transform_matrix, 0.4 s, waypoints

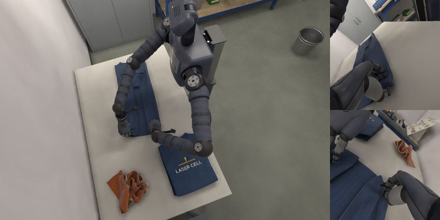R 516 212 818, 0 -7 -100, 7 100 -7, 0, tips 14 51 119, 19 59 126, 3 57 125, -13 51 121, -28 54 109. L 319 250 816, -1 -7 -100, 6 100 -7, 32, tips 16 -28 123, 21 -74 125, 4 -77 125, -13 -76 122, -28 -78 109. Base. Camera 362 736 2113, -9 -42 -90, -96 28 -4
right matrix: -0.998 0.066 -0.002 0.516 0.066 0.996 -0.065 0.212 -0.002 -0.065 -0.998 0.818; gripper: 0.000; thumb: 0.014 0.051 0.119; index: 0.019 0.059 0.126; middle: 0.003 0.057 0.125; ring: -0.013 0.051 0.121; little: -0.028 0.054 0.109
left matrix: -0.998 0.063 -0.005 0.319 0.063 0.995 -0.071 0.250 0.001 -0.071 -0.997 0.816; gripper: 0.032; thumb: 0.016 -0.028 0.123; index: 0.021 -0.074 0.125; middle: 0.004 -0.077 0.125; ring: -0.013 -0.076 0.122; little: -0.028 -0.078 0.109
base: 0.000 0.000 0.000

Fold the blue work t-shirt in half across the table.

right matrix: -0.997 0.079 -0.009 0.516 0.079 0.994 -0.072 0.211 0.003 -0.072 -0.997 0.813; thumb: 0.020 0.071 0.107; index: 0.020 0.037 0.116; middle: 0.005 0.047 0.120; ring: -0.013 0.052 0.121; little: -0.028 0.055 0.109
left matrix: -0.998 0.063 -0.006 0.319 0.063 0.995 -0.073 0.247 0.002 -0.073 -0.997 0.813; gripper: 0.007; thumb: 0.016 -0.040 0.121; index: 0.021 -0.062 0.124; middle: 0.004 -0.067 0.124; ring: -0.013 -0.069 0.122; little: -0.028 -0.071 0.109
base: 0.000 0.000 -0.001
